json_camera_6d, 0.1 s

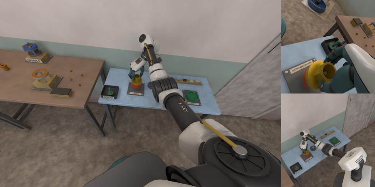R -26 -113 745, -7 60 79, -86 36 -36, 41, tips 15 18 125, 24 73 126, 6 74 126, -10 40 66, -22 39 60. Base. Head -30 45. Camera 655, 8 -60 -80
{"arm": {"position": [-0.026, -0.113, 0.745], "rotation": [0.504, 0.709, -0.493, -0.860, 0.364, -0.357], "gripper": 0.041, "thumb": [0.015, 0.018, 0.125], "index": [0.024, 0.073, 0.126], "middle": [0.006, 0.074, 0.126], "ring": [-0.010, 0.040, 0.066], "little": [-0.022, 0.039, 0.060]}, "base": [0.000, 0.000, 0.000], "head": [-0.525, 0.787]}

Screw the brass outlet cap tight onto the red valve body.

{"arm": {"position": [-0.025, -0.113, 0.746], "rotation": [0.366, 0.758, -0.540, -0.928, 0.250, -0.277], "gripper": 0.024, "thumb": [0.016, 0.031, 0.122], "index": [0.023, 0.067, 0.124], "middle": [0.006, 0.066, 0.124], "ring": [-0.010, 0.040, 0.064], "little": [-0.021, 0.039, 0.058]}, "base": [0.000, 0.000, 0.000], "head": [-0.525, 0.787]}
